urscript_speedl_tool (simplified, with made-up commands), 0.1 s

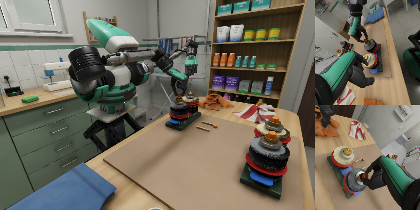R 105 224 754, 1 100 -1, 99 -1 -15, 7, tips 16 31 124, 16 61 125, 7 45 63, -10 43 56, -22 41 51. L 182 185 961, 0 100 0, 23 0 97, 28, tips 15 -17 124, 15 -76 125, 6 -44 74, -10 -41 66, -22 -39 60. Base. Camera 413, -1 35 94, 100 3 0

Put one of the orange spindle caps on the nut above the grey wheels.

right: speedl(in_tool([-0.002, 0.003, 0.013, 0.00, 0.00, 0.00]), a=5)
right: rq_move(255)
right: set_thumb([0.000, -0.060, 0.010])
right: set_index([-0.010, 0.050, 0.010])
right: set_middle([0.000, 0.000, 0.000])
right: set_ring([0.000, 0.000, 0.000])
right: set_little([0.000, 0.000, 0.000])
left: speedl(in_tool([0.000, 0.000, 0.000, 0.00, 0.00, 0.00]), a=5)
left: rq_move(180)
left: set_thumb([0.000, 0.000, 0.000])
left: set_index([0.000, 0.000, 0.000])
left: set_middle([0.000, 0.000, 0.000])
left: set_ring([0.000, 0.000, 0.000])
left: set_little([0.000, 0.000, 0.000])
set_base([0.000, 0.000, 0.00])
